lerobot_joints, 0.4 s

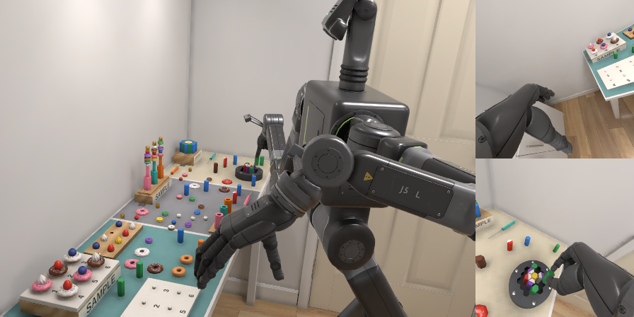R joints 7 15 84 106 -8 -78 23, 87 -726 906, 22 -15 -97, -29 -95 8, 4, tips 16 34 124, 16 60 125, 7 45 63, -10 43 56, -22 42 51. L joints 94 116 -79 133 87 -67 19, 276 439 1113, 0 0 -100, -100 0 0, 96, tips 15 12 123, 21 -106 124, 4 -106 125, -13 -107 122, -28 -104 102. Torso joints 367. Base. Camera 353 1010 1503, -10 -94 -33, -99 8 7
{"right_j1.pos": 6.5, "right_j2.pos": 15.0, "right_j3.pos": 84.0, "right_j4.pos": 106.3, "right_j5.pos": -7.6, "right_j6.pos": -78.0, "right_j7.pos": 23.4, "right_grip.pos": 4, "right_thumb_x.pos": 15.9, "right_thumb_y.pos": 33.5, "right_thumb_z.pos": 124.2, "right_index_x.pos": 15.6, "right_index_y.pos": 59.6, "right_index_z.pos": 125.4, "right_middle_x.pos": 6.7, "right_middle_y.pos": 44.9, "right_middle_z.pos": 62.7, "right_ring_x.pos": -9.8, "right_ring_y.pos": 42.8, "right_ring_z.pos": 56.0, "right_little_x.pos": -22.2, "right_little_y.pos": 42.0, "right_little_z.pos": 51.0, "left_j1.pos": 94.4, "left_j2.pos": 115.7, "left_j3.pos": -79.4, "left_j4.pos": 133.1, "left_j5.pos": 86.8, "left_j6.pos": -66.7, "left_j7.pos": 19.4, "left_grip.pos": 100, "left_thumb_x.pos": 15.0, "left_thumb_y.pos": 12.0, "left_thumb_z.pos": 123.1, "left_index_x.pos": 21.1, "left_index_y.pos": -105.7, "left_index_z.pos": 124.2, "left_middle_x.pos": 4.0, "left_middle_y.pos": -106.2, "left_middle_z.pos": 125.3, "left_ring_x.pos": -12.6, "left_ring_y.pos": -106.9, "left_ring_z.pos": 121.5, "left_little_x.pos": -28.1, "left_little_y.pos": -104.4, "left_little_z.pos": 102.2, "t1.pos": 367.3, "forward.pos": 0.0, "left.pos": 0.0, "turn_left.pos": 0.0}

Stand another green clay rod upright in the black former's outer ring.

{"right_j1.pos": 6.4, "right_j2.pos": 13.6, "right_j3.pos": 84.0, "right_j4.pos": 105.8, "right_j5.pos": -8.1, "right_j6.pos": -75.1, "right_j7.pos": 23.9, "right_grip.pos": 0, "right_thumb_x.pos": 16.2, "right_thumb_y.pos": 41.9, "right_thumb_z.pos": 122.0, "right_index_x.pos": 16.5, "right_index_y.pos": 51.0, "right_index_z.pos": 122.6, "right_middle_x.pos": 6.6, "right_middle_y.pos": 45.0, "right_middle_z.pos": 62.8, "right_ring_x.pos": -10.0, "right_ring_y.pos": 42.2, "right_ring_z.pos": 55.8, "right_little_x.pos": -21.7, "right_little_y.pos": 41.7, "right_little_z.pos": 51.5, "left_j1.pos": 94.4, "left_j2.pos": 115.7, "left_j3.pos": -79.4, "left_j4.pos": 133.1, "left_j5.pos": 86.8, "left_j6.pos": -66.7, "left_j7.pos": 19.4, "left_grip.pos": 100, "left_thumb_x.pos": 15.0, "left_thumb_y.pos": 11.9, "left_thumb_z.pos": 123.1, "left_index_x.pos": 21.1, "left_index_y.pos": -105.6, "left_index_z.pos": 124.2, "left_middle_x.pos": 4.0, "left_middle_y.pos": -106.2, "left_middle_z.pos": 125.3, "left_ring_x.pos": -12.6, "left_ring_y.pos": -106.9, "left_ring_z.pos": 121.5, "left_little_x.pos": -28.2, "left_little_y.pos": -104.3, "left_little_z.pos": 102.2, "t1.pos": 367.4, "forward.pos": 0.0, "left.pos": 0.0, "turn_left.pos": 0.0}
